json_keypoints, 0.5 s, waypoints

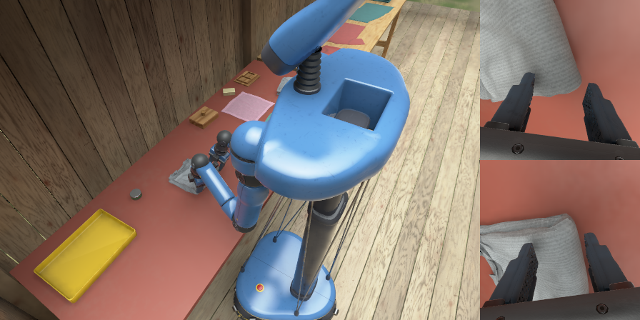R 489 -86 869, 30 4 -95, -95 1 -30, 53. L 488 74 875, 28 -7 -96, -78 56 -27, 55. Base. Camera -230 745 2055, 39 -57 -73, -85 -53 -3
{"right": {"points": [453.6, -91.3, 983.1, 524.3, -86.5, 879.6, 454.2, -85.8, 857.7]}, "left": {"points": [454.4, 82.2, 989.9, 458.8, 95.5, 864.9, 517.5, 53.3, 885.0]}, "base": [0.0, 0.0, 0.000]}

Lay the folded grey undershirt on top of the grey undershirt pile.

{"right": {"points": [459.7, -91.3, 979.9, 527.5, -86.1, 874.5, 456.9, -85.4, 854.6]}, "left": {"points": [458.8, 79.5, 978.7, 455.9, 70.9, 853.3, 528.1, 71.4, 874.0]}, "base": [0.0, 0.0, 0.001]}
